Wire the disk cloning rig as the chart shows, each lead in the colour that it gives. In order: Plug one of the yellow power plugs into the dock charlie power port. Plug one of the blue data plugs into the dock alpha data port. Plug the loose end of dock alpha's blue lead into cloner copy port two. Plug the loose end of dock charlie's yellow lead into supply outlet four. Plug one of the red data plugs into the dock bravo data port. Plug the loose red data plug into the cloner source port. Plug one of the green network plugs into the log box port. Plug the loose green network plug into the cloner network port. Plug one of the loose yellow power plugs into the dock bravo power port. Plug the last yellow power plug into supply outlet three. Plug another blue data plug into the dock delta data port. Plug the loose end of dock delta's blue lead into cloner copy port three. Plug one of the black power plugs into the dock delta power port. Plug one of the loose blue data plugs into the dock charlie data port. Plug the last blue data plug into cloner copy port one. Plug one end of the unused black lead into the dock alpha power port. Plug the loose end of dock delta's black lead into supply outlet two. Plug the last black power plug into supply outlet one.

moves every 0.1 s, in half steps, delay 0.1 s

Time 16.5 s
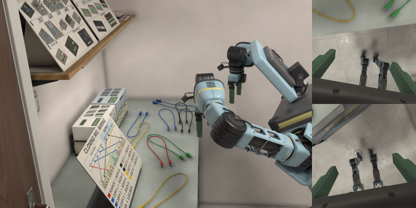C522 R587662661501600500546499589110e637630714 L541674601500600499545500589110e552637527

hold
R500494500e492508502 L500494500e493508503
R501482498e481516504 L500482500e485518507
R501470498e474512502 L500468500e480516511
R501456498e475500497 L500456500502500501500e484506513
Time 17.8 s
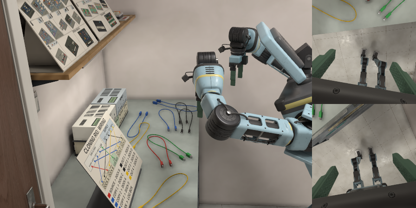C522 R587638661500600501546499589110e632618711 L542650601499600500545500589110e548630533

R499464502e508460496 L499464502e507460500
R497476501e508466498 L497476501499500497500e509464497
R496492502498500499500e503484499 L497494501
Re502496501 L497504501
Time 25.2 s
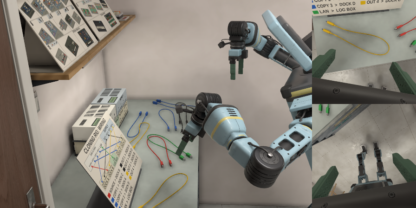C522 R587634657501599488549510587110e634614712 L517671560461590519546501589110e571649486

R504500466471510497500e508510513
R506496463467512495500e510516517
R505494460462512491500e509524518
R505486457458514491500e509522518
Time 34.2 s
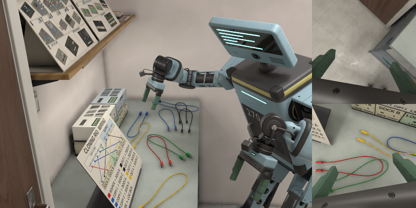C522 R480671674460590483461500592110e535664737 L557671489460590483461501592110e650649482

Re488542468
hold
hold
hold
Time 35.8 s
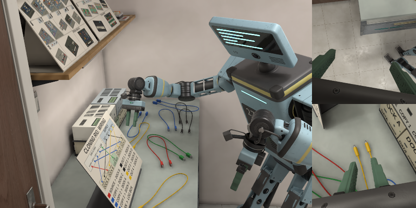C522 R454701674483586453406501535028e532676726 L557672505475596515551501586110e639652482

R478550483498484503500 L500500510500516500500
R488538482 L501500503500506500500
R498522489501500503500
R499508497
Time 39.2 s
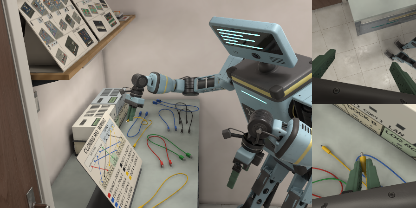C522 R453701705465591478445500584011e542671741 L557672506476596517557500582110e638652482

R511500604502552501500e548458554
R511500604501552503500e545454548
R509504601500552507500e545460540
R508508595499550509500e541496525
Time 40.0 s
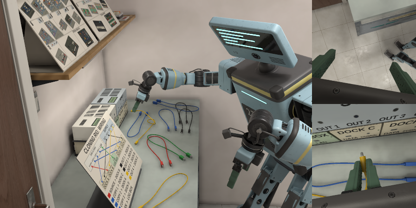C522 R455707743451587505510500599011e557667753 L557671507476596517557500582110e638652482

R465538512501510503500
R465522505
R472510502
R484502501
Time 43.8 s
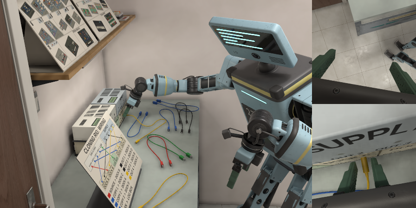C522 R441713746449585507514500599029e546673743 L557672506476596517557500582110e638652483

R521462495500498500500e518472527
R525454471505482493500
R523456448509466487500
R513464431511454483500
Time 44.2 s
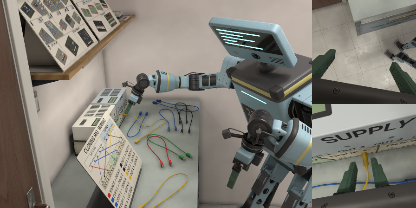C522 R446705742451587505506497600029e548667747 L557672507476596517557500582110e638652482

R505476426512446482500
R500486422512442482500
R500488422510442482500
R498490421509442484500
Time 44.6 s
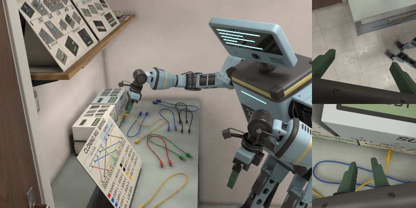C522 R447700726462592497466490594029e540668741 L557672507476596517557500582110e638652482

R497492423506440485500
R495494422503440488500
R495494422502440489500
R495494422500440490500
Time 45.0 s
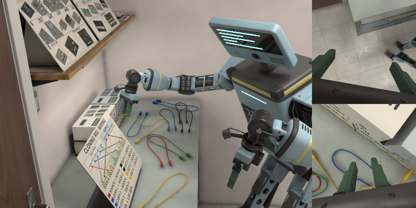C522 R446699710475596487429491570029e531668730 L557672506476596517557500582110e638652482

R495494422498438492500
R497494423497438493500
R497494423495440494500
R496494425492440494500
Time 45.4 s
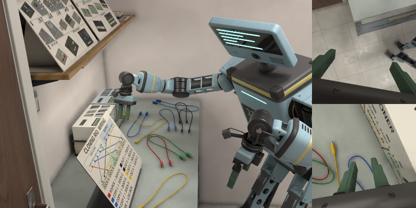C522 R445698693490597478405497531029e522666718 L557672506476596517557500582110e638652482

R496494425491440496497
R496492427489442498500
R498492433488446499500
R497494444490456500500
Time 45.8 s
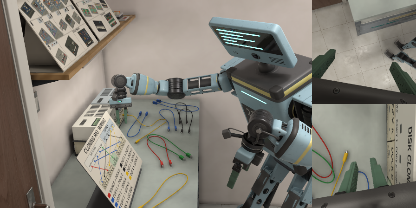C522 R445697677504595470401500488026e516661704 L557672506476596517557500582110e638652482

R498496457493468500500
R499498477494482501500
hold
hold
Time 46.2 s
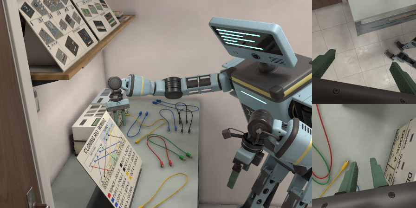C522 R444696669510594467405499468026e514659699 L557672506476596517557500582110e638652482

hold
B500500499
B501498492
R500500500 B503493480
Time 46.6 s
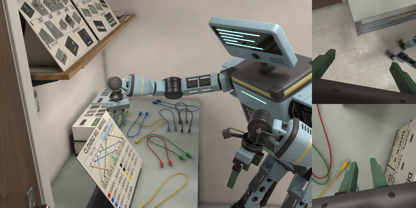C522 R444696670510594467405498468026e514659700 L556672507476596517558500582110e637652483

B505488465
B507484451
B508481440
B509478433
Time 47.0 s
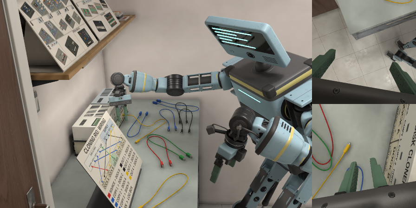C522 R446697696506594466402499480026e520659720 L538672520478596520567500574110e612652488

B510476428
B510476427
B510477428
B509478433
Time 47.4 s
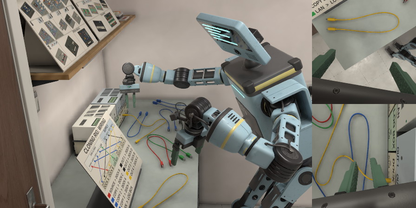C522 R457697741498594465400499501026e534659750 L510672551483596524581500559110e575652503

B508481442
B506485453
B505489465
B503493479
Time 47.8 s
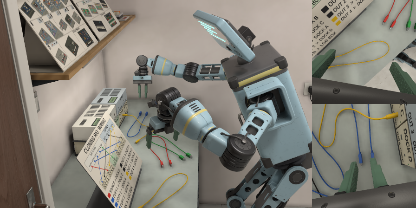C522 R472697774492594466402499518026e548659768 L493672578487596526590500544110e551652519

hold
hold
hold
hold
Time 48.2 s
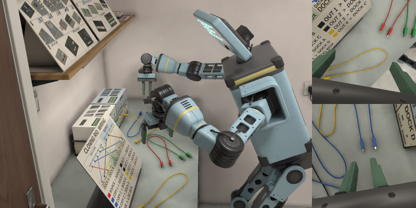C522 R475696778492594466402498520026e549659769 L491672581487596527591500542110e550652520

hold
R499518497 L502498482500494500500
R500534493 L507498458500490500500
R501550488 L510498439500484500500
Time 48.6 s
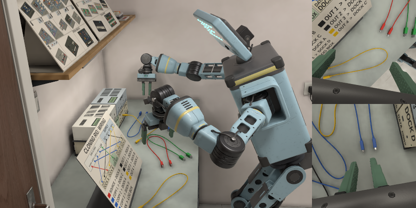C522 R475699778492594466402499520026e550661769 L491671579487596526589500545110e553651518

R501556488 L512496433500482500500
R500552490 L511496442500484500500
R500536493 L508498457500488500500
R501520496 L504498476
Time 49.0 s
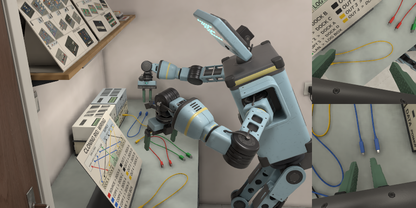C522 R475710776492594466402499520026e551666768 L494671566484595525584500555110e563648513

hold
hold
hold
R498518492500502500497
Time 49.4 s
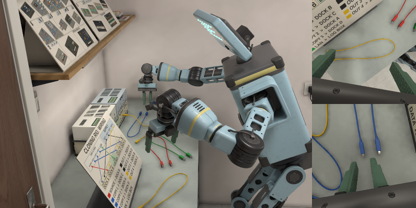C522 R475711776492594466402499520026e551667769 L494671564483596524583500556110e563648512

R498538482500504500500
R499550477500504500500
R496550481
R497540483500502500500
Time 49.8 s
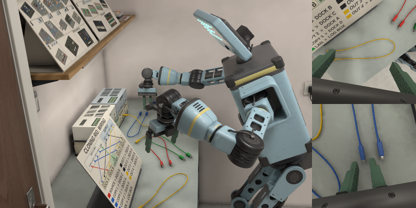C522 R474720772491594467403499522023e552672767 L494671564483596524583500556110e563648512

R498526489
R499512497
hold
hold
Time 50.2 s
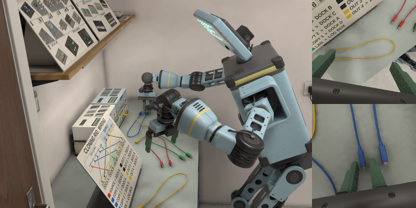C522 R474724770491594467403498523022e552674766 L494671564483596524583500556110e563648512

R500502500500500500478
hold
hold
hold
hold
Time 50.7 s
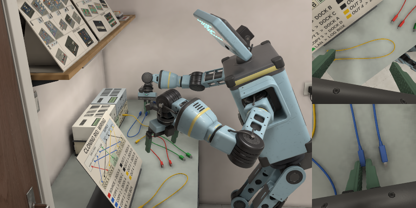C522 R474724770490594466403498523009e553674766 L494671564483596524583500556110e563648512

hold
R500482500 L502504528506494499495
R501460498 L505508559510488500486
R501436496499496502500 L506510587516482499500
R506428485497490501500 L508512602518478498492
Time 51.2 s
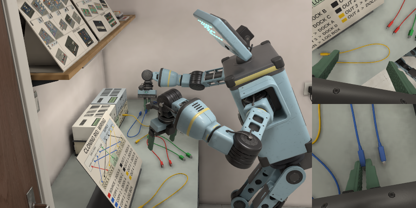C522 R474716770491594466402498522009e553672768 L495672575482594529578496563096e560650514

R510432461494480505500 L503512609519478496500
R514444437489468509500 L498512610522478496491e450522531
R520460421487458513500 L494512612522478496500e446524536
R522470411485454514500e511512502 L495512613522478496492e445528542
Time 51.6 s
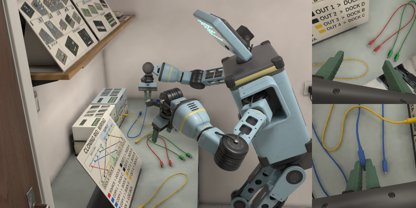C522 R477704758493591459400492501009e554673769 L495675599478589540566483573079e550655520

R523478407481452516500e512506508 L497512617522478496500e444532549
R523484407480452518500e510506507 L500512616523478494491e444532554
R524490405481452521500 L505514617522478493500
R525490403480454522500 L507512617523480491492
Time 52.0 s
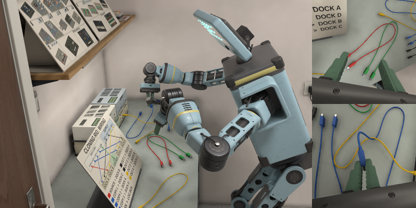C522 R482700737497584447408477468009e557675770 L495678624475583550552469579062e537662532

R525490403480454522500 L512510617523480491500
R525492403480454525500 L519512615523480491492
R524492405479456527500 L529512610523482491500
R522492404478458529500 L536512603523484491492
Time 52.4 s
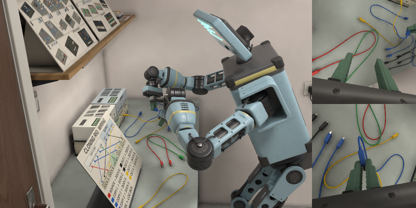C522 R487698717502576435430455445009e557682765 L499680649473576559538452579046e528671548

R522490404477460530500 L534512596521484490500
R524490405477460530500 L528516590518484491496
R523490409477462530500 L517516585517486492500
R523492417478468529500 L506520577515490493500e494530559
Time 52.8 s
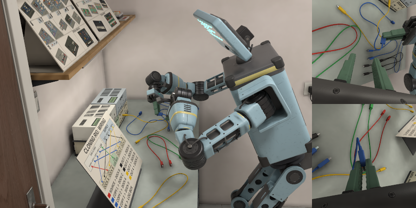C522 R492696696506566425461432438009e556689758 L505683668470569566526439575034e524679563

R517492432483474525500 L497522558509494497500
R512494450488480518500 L493522539
R508498471493490510500 L495516518
hold
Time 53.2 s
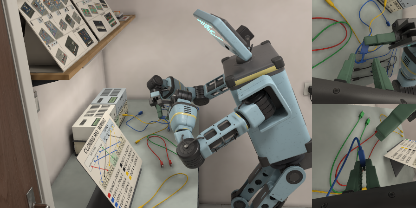C522 R495694685509560420480423440009e555692754 L504688678469567568523436573034e524683570

L500500500501500498500
hold
L498500499500500500500
hold
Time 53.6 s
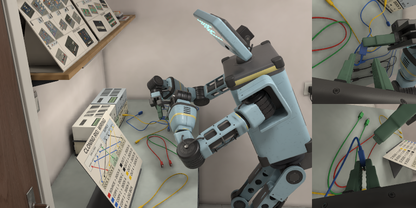C522 R495694685508560420480422440009e556693754 L504688678470567568523436573034e524683570

hold
L496512509
L490524518501502503500
L487530525
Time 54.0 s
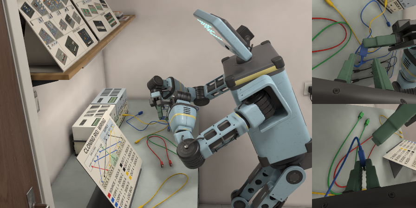C522 R495694685508560420480423440009e556693754 L503690679469566568524436573034e525684571

L487528525
L491520520
L495514514
L497508508
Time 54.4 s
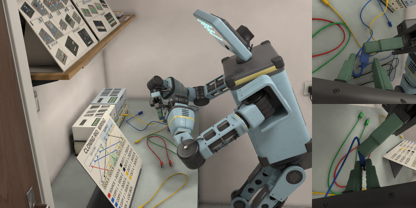C522 R495694685508560420480423440009e556693754 L501695684469566569525436573034e525686575

hold
hold
L501498498500500500466
hold
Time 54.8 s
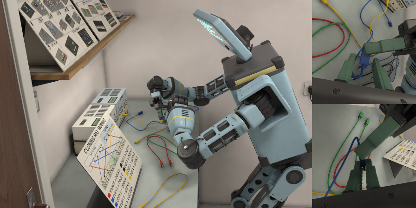C522 R495694685508560420480423440009e556693754 L501695684469566569525436573030e525687575

L500500500
hold
hold
hold
R500498500500500500517
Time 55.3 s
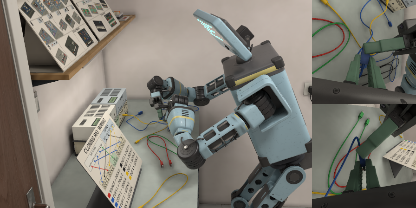C522 R495694685508560420480423440009e556693754 L501695684469566569525436573016e525687575

hold
R500500500
hold
R500494507
R497482522
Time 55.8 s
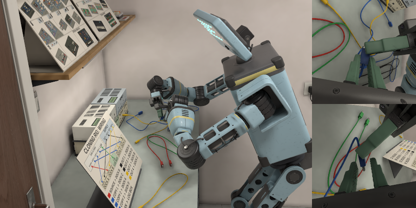C522 R495694685508560420480423440026e555692754 L501695684469566569524436573016e525687575

R498472542503506495500
R504470561509516484500
R510470570515528474500 L487502491494500501500
R517474570519536469500 L464504478488496504500
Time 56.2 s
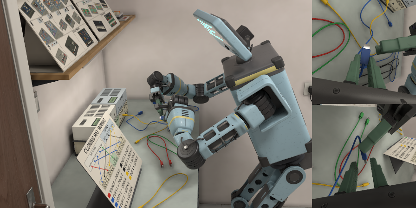C522 R495689693507561421472425439026e556689758 L501695684469566569525436573016e525687575

R520478567520542468500 L438506463481494506500
R521480565521544466500 L417510448473492508500e479456488
R521482565521546466500 L407510441470492509500e478450490
R522484564520548468500 L404510439468492507500
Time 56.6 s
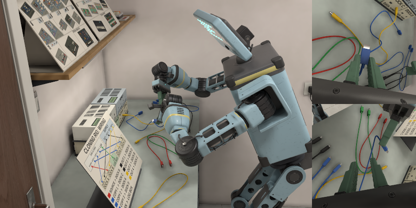C522 R499684710500572430435447445026e562682771 L486697675463575555524450583016e521678573

R522486564519550472500e532464549 L405512440468492507500
R522484564518550474500e538448558 L407510441468492507500
R523484562516552472500e540450552 L409510442468492507500
R523484562515554474500e538460540 L412512445468492507500
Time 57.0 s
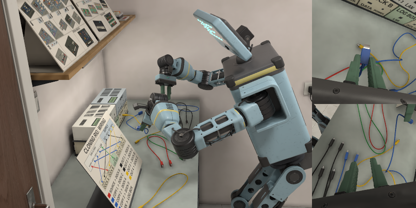C522 R504680723493581442410470469026e570673782 L466699662457583535521472594016e517670574

R521486561514554476500 L415520447471492507500
R521486561513556477500 L420524450472492505500
R523484562514558480500 L431534460476494503500
R522486564512558482500 L448550477483496503500
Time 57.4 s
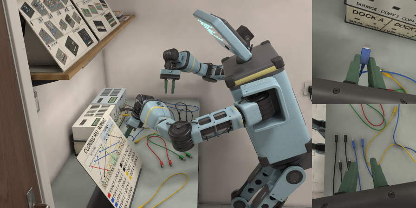C522 R509677736487588454401489507026e579666788 L448704651452587514516493598016e515666580

R522486564511558483500 L460554492491498503500
R523484562509558487500 L462544503494500501500
R523484559508558488500 L465526505497500501500
R521486558507556490500 L472512505
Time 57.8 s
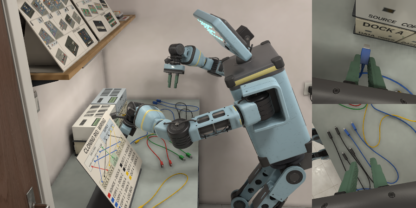C522 R514674750480593468412497548026e588660793 L439714649451587507515500599016e515667588

R519486550507548493500 L481504504
R516488540505538496500
R509494526502526497500
R504498512
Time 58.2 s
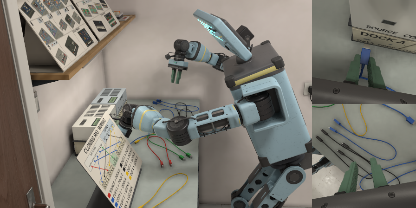C522 R518671760475595479432499574026e594655796 L435715650451587507515501599016e515667590

L500500500
hold
hold
hold
L493502500499498497500
